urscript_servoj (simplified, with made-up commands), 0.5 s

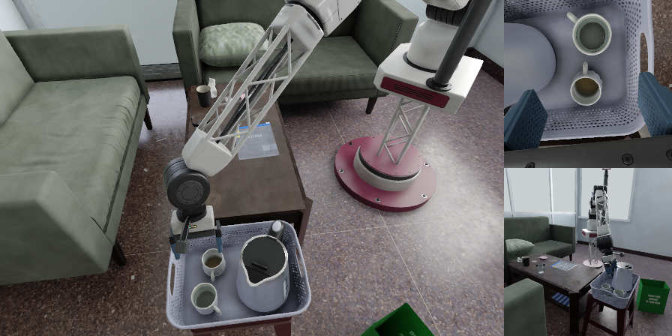R joints -78 65 5 59 25 44 103, 213 1179 216, -25 23 -94, 67 74 1, 94. Camera -111 1356 872, 43 -53 -73, -78 -62 -1
servoj([-1.3628, 1.1289, 0.0856, 1.0214, 0.4356, 0.7683, 1.8021])
rq_move(1)

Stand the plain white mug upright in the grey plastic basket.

servoj([-1.3500, 1.1171, 0.0239, 1.1005, 0.4311, 0.7729, 1.8067])
rq_move(0)
